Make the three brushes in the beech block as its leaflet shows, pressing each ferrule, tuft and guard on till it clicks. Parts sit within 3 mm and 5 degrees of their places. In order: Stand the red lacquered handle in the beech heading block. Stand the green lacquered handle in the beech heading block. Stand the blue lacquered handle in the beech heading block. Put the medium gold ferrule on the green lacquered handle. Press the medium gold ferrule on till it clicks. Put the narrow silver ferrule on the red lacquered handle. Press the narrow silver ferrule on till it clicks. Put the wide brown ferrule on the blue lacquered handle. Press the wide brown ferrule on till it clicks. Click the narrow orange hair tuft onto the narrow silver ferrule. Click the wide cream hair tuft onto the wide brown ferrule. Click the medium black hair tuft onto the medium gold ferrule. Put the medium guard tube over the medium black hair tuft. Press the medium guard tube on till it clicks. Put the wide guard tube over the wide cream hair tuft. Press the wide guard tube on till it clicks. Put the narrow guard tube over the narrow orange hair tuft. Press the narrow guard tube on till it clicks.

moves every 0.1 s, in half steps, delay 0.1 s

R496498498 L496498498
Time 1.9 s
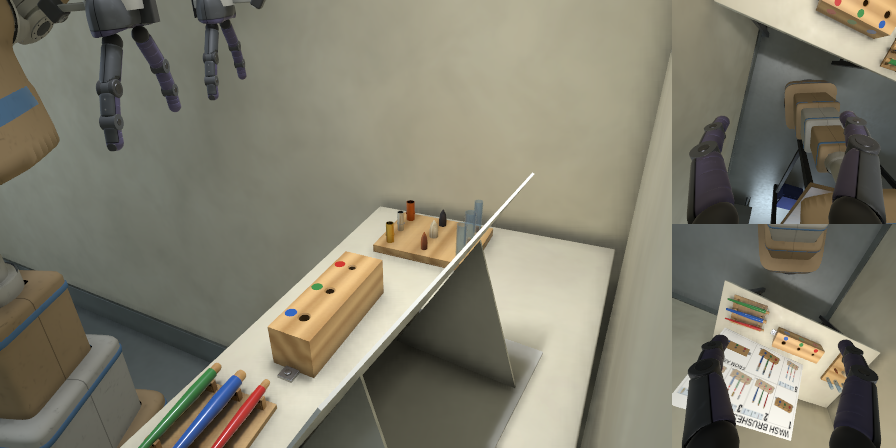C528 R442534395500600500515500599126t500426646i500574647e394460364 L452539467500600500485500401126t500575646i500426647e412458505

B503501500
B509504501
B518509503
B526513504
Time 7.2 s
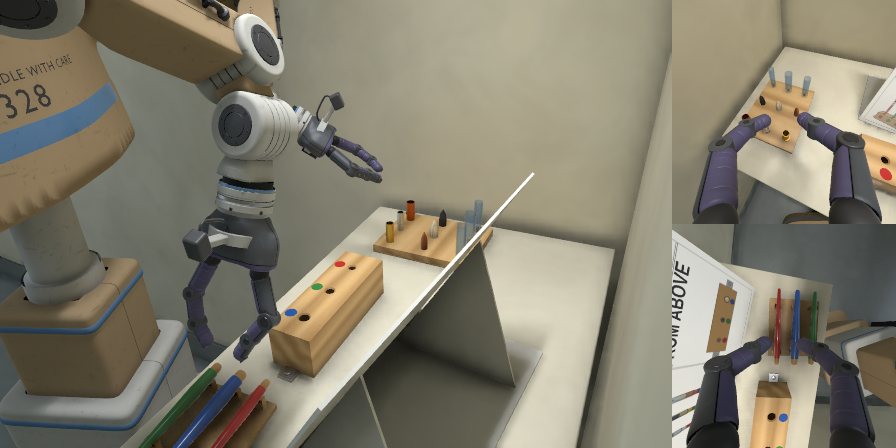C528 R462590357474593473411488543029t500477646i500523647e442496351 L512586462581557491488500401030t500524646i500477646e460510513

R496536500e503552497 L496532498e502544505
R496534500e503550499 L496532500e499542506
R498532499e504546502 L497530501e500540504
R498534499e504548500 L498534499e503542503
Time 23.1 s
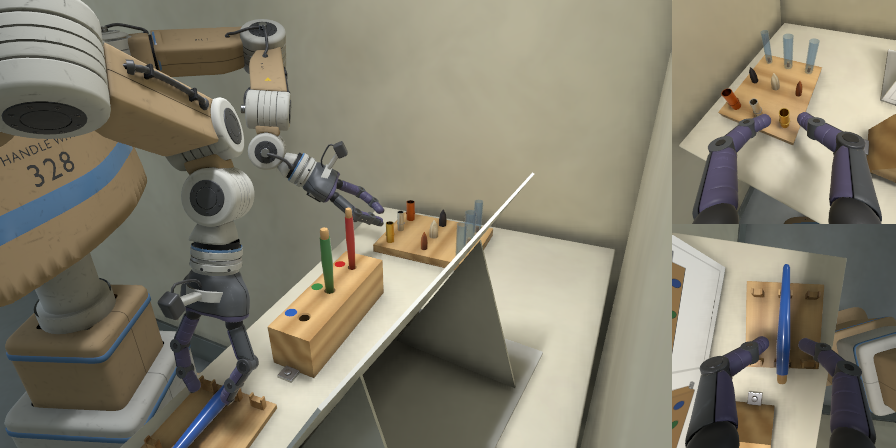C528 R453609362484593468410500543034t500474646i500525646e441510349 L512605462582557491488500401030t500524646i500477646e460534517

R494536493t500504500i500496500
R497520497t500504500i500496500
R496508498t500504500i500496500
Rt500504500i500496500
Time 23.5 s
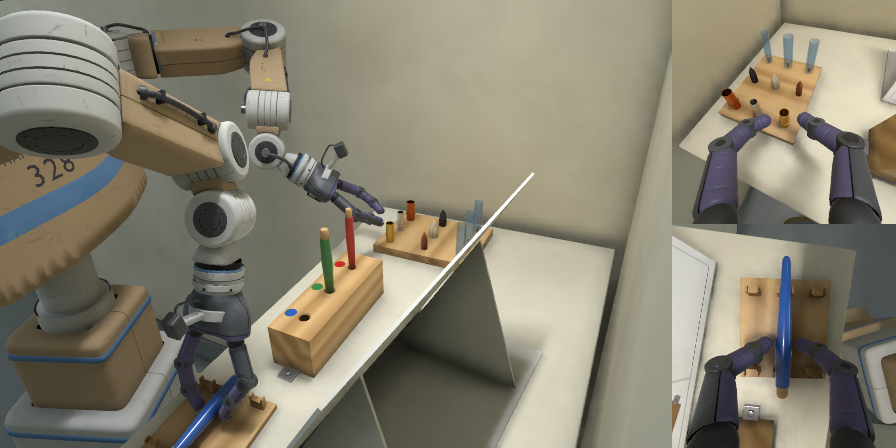C528 R453616361484593467410500544025t500479646i500521646e443515349 L512605462582557491488500401030t500524646i500477646e460534517

Rt500504500i500496500
Rt500504500i500496500
Rt500499500i500496500
R498494499501500498500t500503499i500495498
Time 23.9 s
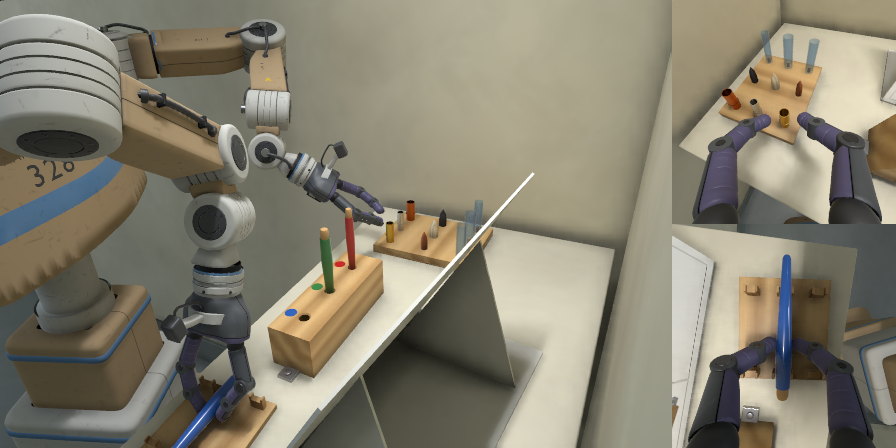C528 R453616361484593467410501544016t500484646i500516647e443516349 L512605462582557491488500401030t500524646i500477646e460534517

R498476499506502492500t500512495i500482492
R497454501512504483500t500521490i500472485
R502438505515506476500t500523489i500469483
R508432512520508470500
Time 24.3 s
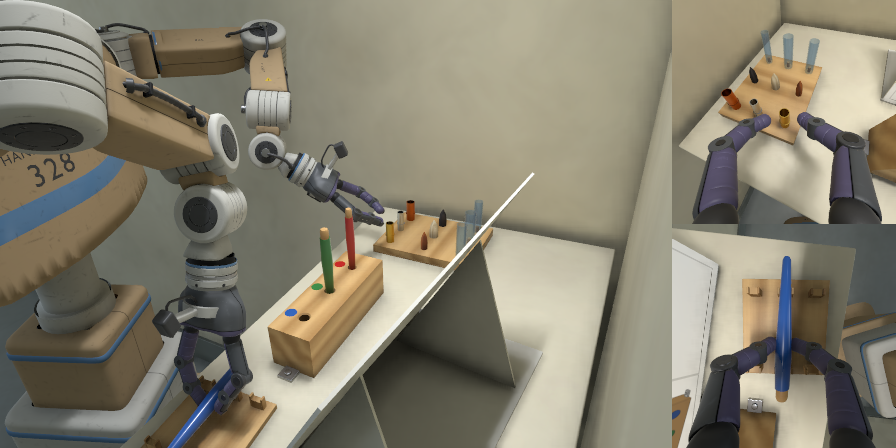C528 R453610361491596472411505546012t500485645i500514645e439509341 L512605462582557491488500401030t500524646i500477646e460534517

R520426524528512462500
R529422533536514455500e446456425
R534426537540514455500e443470426
R535428540543514454500
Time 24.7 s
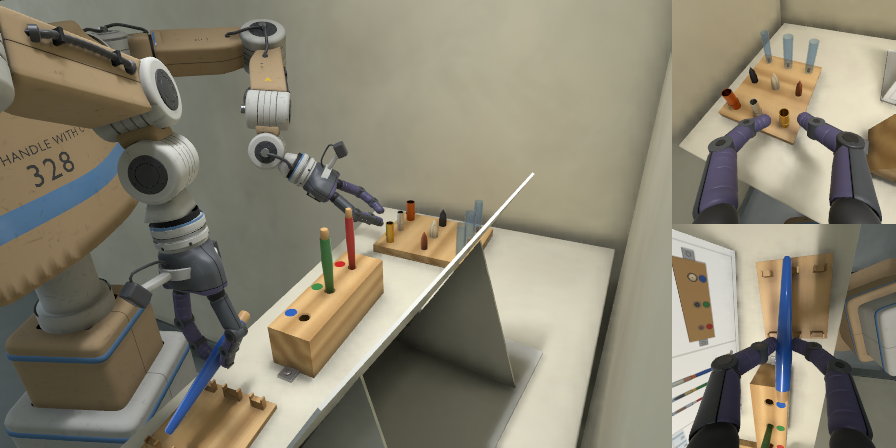C528 R458598366514598489418517554012t500486645i500514646e432501330 L512605462582557491488500401030t500524646i500477646e460534517

R535436540547514455500
R536444541549514454500
R536456541550512457500
R537462543552510458500
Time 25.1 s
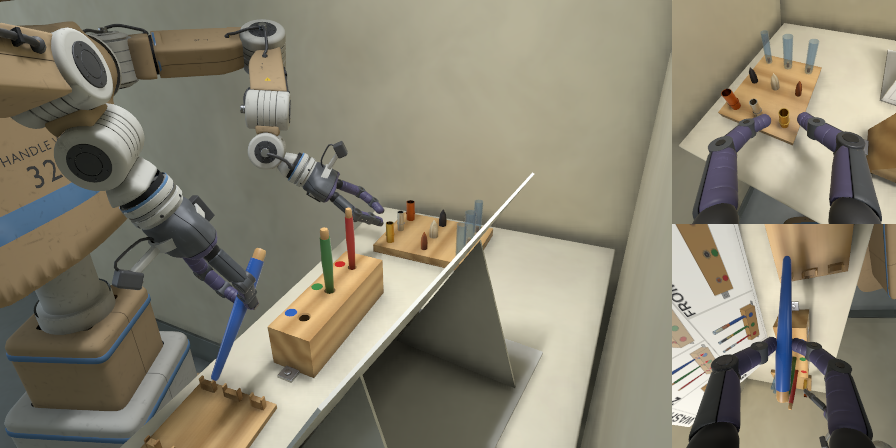C528 R466584375545588517430522568012t500486645i500514645e421502315 L512605461582557491488500401030t500524646i500477646e460534517

R537472543552508462500
R537480543553506465500
R535488538551506466500e468618450
R531496529543504469500
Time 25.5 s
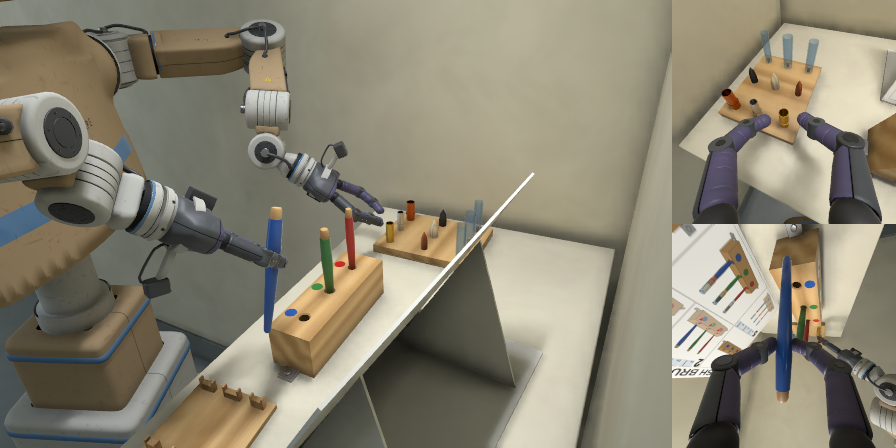C528 R476577386569557545440509580012t500486645i500514645e414524301 L512605461581557491488500401030t500524646i500477646e460534517

R519510517532502477500
R509522509523500484500
R504518502513500491500
hold
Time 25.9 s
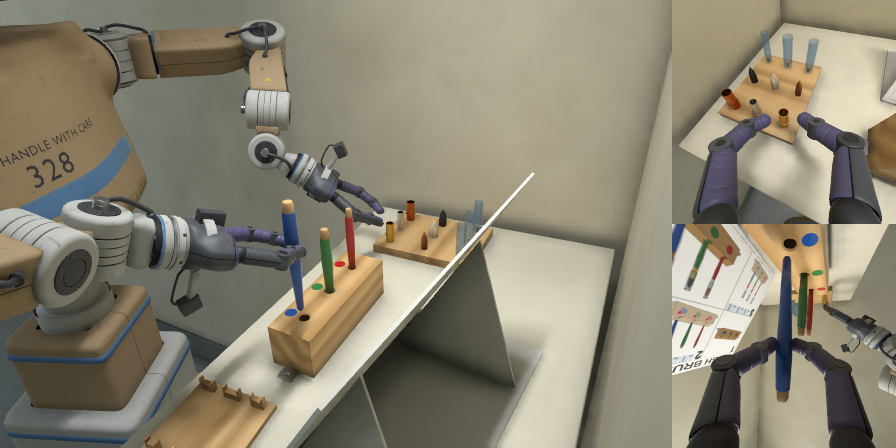C528 R480579389576538553443501582012t500486645i500514645e410540298 L512605461582557491488500401030t500524646i500477646e460534517

hold
R497498503
hold
R497502503499500502500
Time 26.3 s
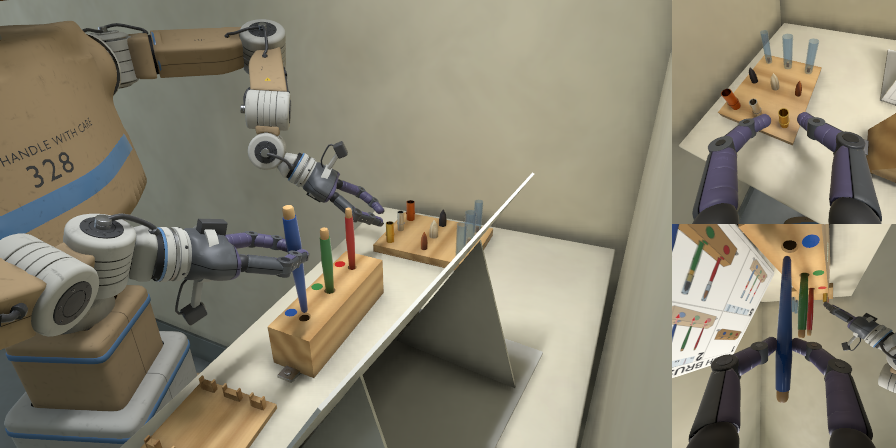C528 R480580389576536554443500582012t500486645i500514645e409540298 L512605461582557491488500401030t500524646i500477646e460534517

R498504504497500503500
R498506504496500505500
R497508503495500506500
R497514503
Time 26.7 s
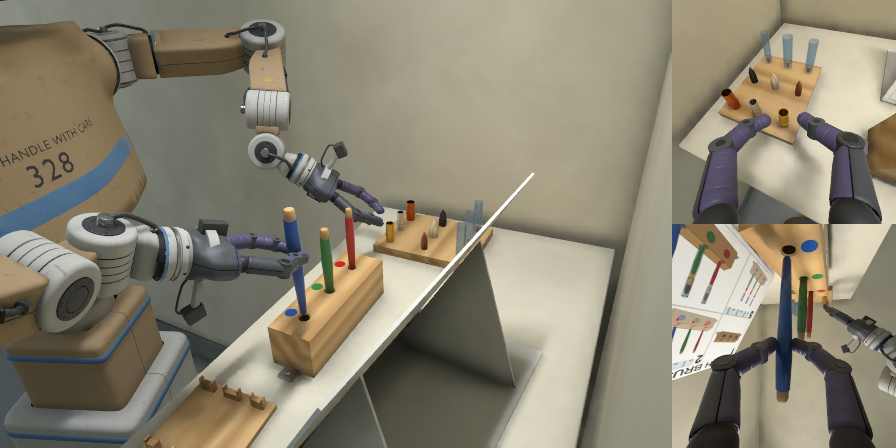C528 R480581390575539553443500582012t500486645i500514645e411539299 L512605461582557491488500401030t500524646i500477646e460534517

R497524503
R497542503
R497556501
R497560501
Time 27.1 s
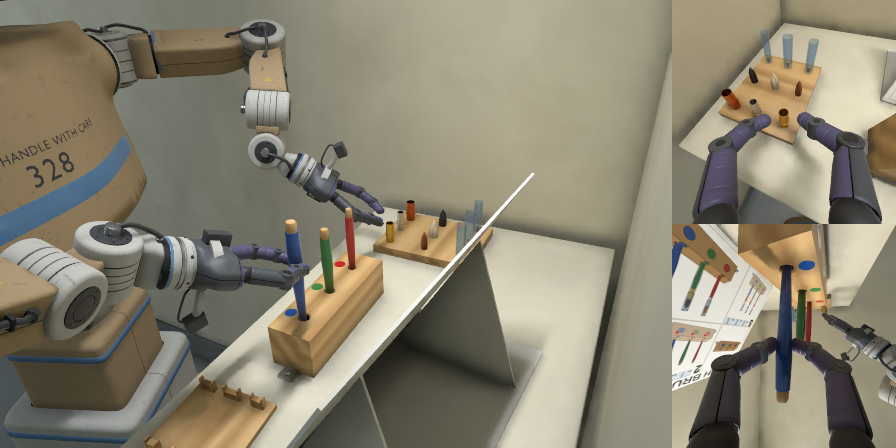C528 R480587390575541552443500582012t500486645i500514645e411543299 L512605461582557491488500401030t500524646i500477646e460534517

R497552501500500500500
R497532501
hold
hold
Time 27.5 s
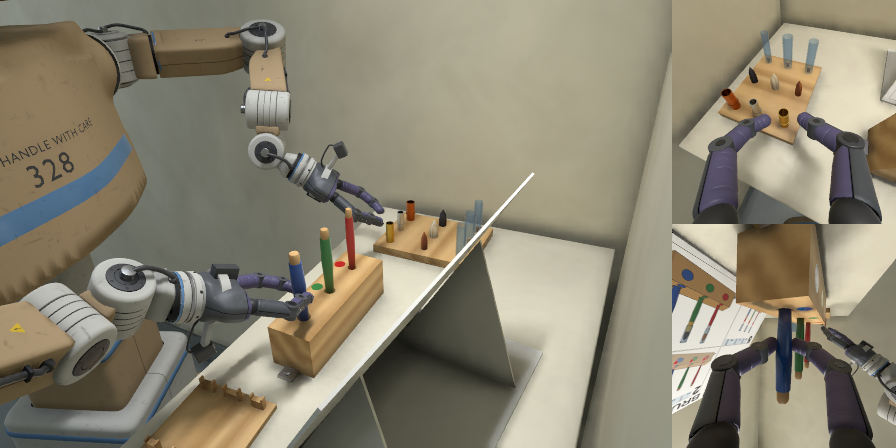C528 R480597390575541553442500582012t500486645i500514645e410550301 L512605461582557491488500401030t500524646i500477646e460534517

hold
Rt500511495i500483493 L510514498t500495500i500504500
R494502499t500499500i500499500 L521530496499502502500
R484496493t500498500i500502500 L521530496t500495500i500504500
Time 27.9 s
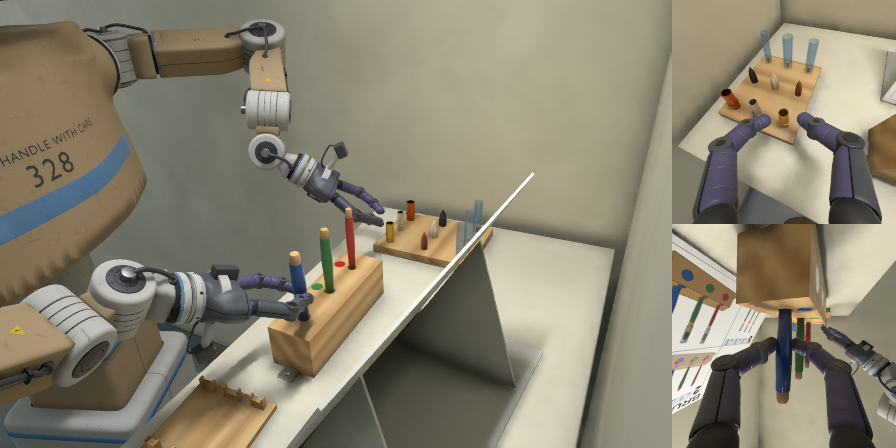C528 R480597390575540553442500582012t500485645i500514646e410551301 L513606461582557491489500401029t500523646i500478646e460534517

R473486483t500497500i500504500 L512518497t500495500i500504500
R469478477t500491500i500509500e474478480 L503506497t500495500i500504500
R469476473i500509501 L498500499t500495500i500504500
R468476459 Lt500495500i500504500
